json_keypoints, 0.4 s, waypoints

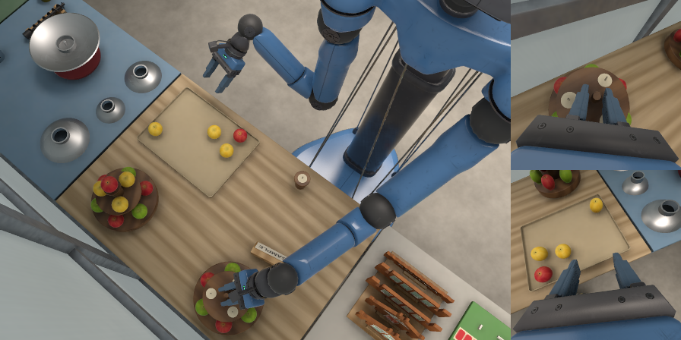R 263 -513 127, 65 -18 -74, -26 -97 1, 61. L 757 -48 115, 53 -43 -73, -63 -77 0, 28. Base. Camera 760 61 1373, -26 -21 -94, -62 78 0
{"right": {"points": [185.6, -491.2, 216.0, 273.6, -473.3, 126.6, 252.5, -551.8, 127.2]}, "left": {"points": [693.1, 3.9, 203.0, 741.4, -66.7, 115.4, 771.8, -29.7, 115.4]}, "base": [0.0, 0.0, 0.000]}

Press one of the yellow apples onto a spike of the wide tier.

{"right": {"points": [185.4, -491.0, 215.8, 273.4, -473.1, 126.5, 252.4, -551.7, 127.0]}, "left": {"points": [692.8, 4.4, 261.0, 725.8, -80.9, 173.5, 780.7, -21.5, 173.6]}, "base": [-0.1, 0.0, 0.000]}
